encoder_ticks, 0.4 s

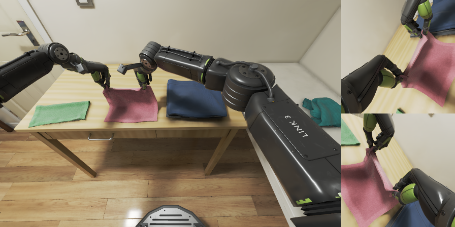R joints 92 -5 -96 50 74 -51 31, 632 131 939, 6 0 -100, 84 54 5, 0, tips 17 33 124, 22 48 125, 3 47 125, -13 47 122, -27 49 109. L joints 86 50 -84 70 98 -53 -21, 632 304 941, 6 -1 -100, -81 58 -5, 0, tips 14 -38 125, 22 -51 126, 6 -52 127, -12 -47 122, -28 -49 109. Torso joints 381. Base. Head 0 49. Camera 103 3 1347, 66 0 -75, 0 -100 0
3091,1987,959,2621,2893,1469,2395,0,17,33,124,22,48,125,3,47,125,-13,47,122,-27,49,109,3028,2622,1087,2839,3165,1449,1811,0,14,-38,125,22,-51,126,6,-52,127,-12,-47,122,-28,-49,109,381,0,0,2048,2049,2603

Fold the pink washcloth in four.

3038,1906,988,2415,2931,1510,2244,0,20,67,108,18,28,114,6,37,119,-13,47,122,-27,49,109,2991,2549,1105,2707,3187,1462,1730,0,20,-75,105,18,-28,115,5,-39,120,-12,-47,122,-28,-49,109,381,0,0,2048,2048,2603
